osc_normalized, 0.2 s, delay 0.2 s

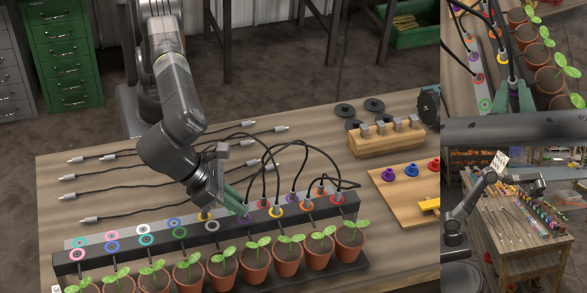R 738 57 147, 18 64 -74, 96 -27 0, 13. Base. Camera 1504 -178 1056, -71 18 -68, 26 97 -1

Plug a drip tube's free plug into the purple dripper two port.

[-0.005, -0.014, -0.038, 0.091, -0.036, 0.000, 1.00, 0.000, 0.000, 0.000]
